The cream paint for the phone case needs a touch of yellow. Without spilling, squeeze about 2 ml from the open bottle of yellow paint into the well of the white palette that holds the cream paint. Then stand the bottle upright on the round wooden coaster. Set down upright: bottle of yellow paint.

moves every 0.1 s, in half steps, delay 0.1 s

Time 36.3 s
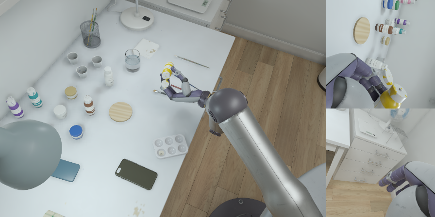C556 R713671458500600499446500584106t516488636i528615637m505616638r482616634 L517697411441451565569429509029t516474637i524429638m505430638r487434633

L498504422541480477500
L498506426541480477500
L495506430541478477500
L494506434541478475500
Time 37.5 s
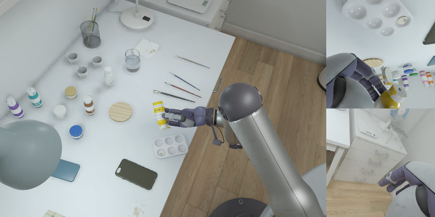C556 R713671458500600499446500584106t516488636i528615637m505616638r482616634 L512704370405470487532417455029t516474637i524429638m506430638r487434633

L489520471541482477500
L488520475539482477500
L488522477539482477500
L488526477539480477500i500506499r500501500
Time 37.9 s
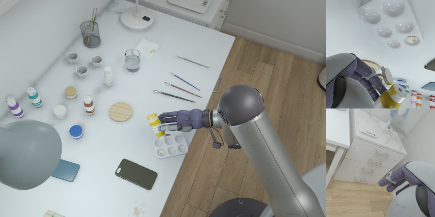C556 R713671458500600499446500584106t516488636i528615637m506616638r482616634 L510709364406494468527428436029t516474637i524429638m506430638r487434633

L488528479539480477500
L489532484541482477500
L488532486539482477500
L490530486534484480500
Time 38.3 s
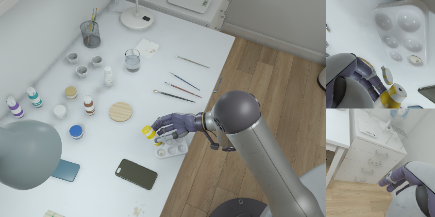C556 R713671458500600499446500584106t516488636i528615637m505616638r482616634 L508717359413521456527445421029t516474637i524429638m506429638r487434634

L492526490527488485500
L493520493521490488500
L495514495514494490500
L498508498
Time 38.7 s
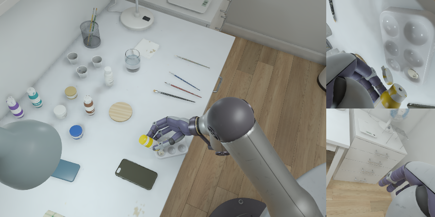C556 R713671458500600499446500584106t516488636i528615637m505616638r482616634 L507723357419537455528457414029t516474637i524429638m506429638r487434634

hold
L500500500500500500500
hold
Lt501485497i500508498
L504500499t502475493i499514495m500507497r500503499
L508500500t503468490i499518494m500510496r500504499
